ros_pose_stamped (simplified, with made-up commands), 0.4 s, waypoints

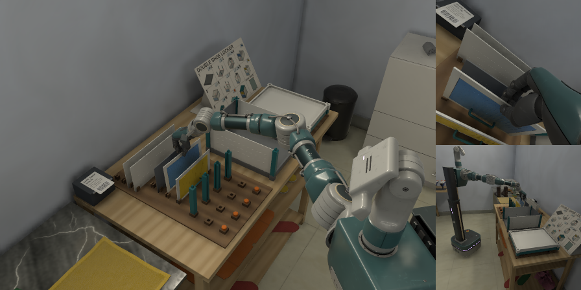R 399 -768 952, 1 0 -100, 70 -71 1, 0, tips 16 39 123, 23 51 124, 7 51 125, -10 40 63, -21 38 54. Base. Camera 488 456 2010, -14 -75 -64, -98 19 0
pose: {position: {x: 0.3991, y: -0.7681, z: 0.9517}, orientation: {x: 0.925, y: 0.380, z: 0.002, w: 0.002}}
gripper: {position: 0.0000}
thumb: {thumb_x: 0.0158, thumb_y: 0.0389, thumb_z: 0.1232}
index: {index_x: 0.0229, index_y: 0.0512, index_z: 0.1244}
middle: {middle_x: 0.0066, middle_y: 0.0505, middle_z: 0.1250}
ring: {ring_x: -0.0096, ring_y: 0.0404, ring_z: 0.0629}
little: {little_x: -0.0208, little_y: 0.0378, little_z: 0.0543}
base: {forward: 0.0000, left: 0.0000, turn_left: 0.000}

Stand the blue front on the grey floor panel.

pose: {position: {x: 0.3811, y: -0.7676, z: 1.0658}, orientation: {x: 0.925, y: 0.380, z: 0.002, w: 0.001}}
thumb: {thumb_x: 0.0202, thumb_y: 0.0706, thumb_z: 0.1064}
index: {index_x: 0.0197, index_y: 0.0366, index_z: 0.1165}
middle: {middle_x: 0.0042, middle_y: 0.0335, middle_z: 0.1141}
ring: {ring_x: -0.0097, ring_y: 0.0404, ring_z: 0.0629}
little: {little_x: -0.0206, little_y: 0.0378, little_z: 0.0542}
base: {forward: 0.0000, left: -0.0001, turn_left: 0.000}
